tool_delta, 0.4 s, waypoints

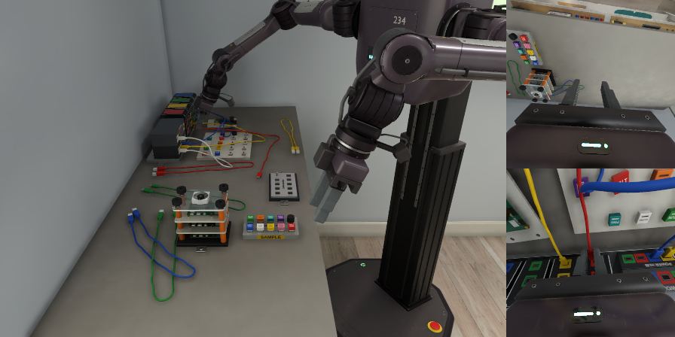R -236 588 1485, -40 91 1, -3 0 -100, 11. L 105 392 584, -38 93 0, 0 -1 -100, 40. Base. Camera 640, -1 47 88, 100 3 0

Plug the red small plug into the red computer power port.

R498510508500500501489 L501500499501500500500 B499499500
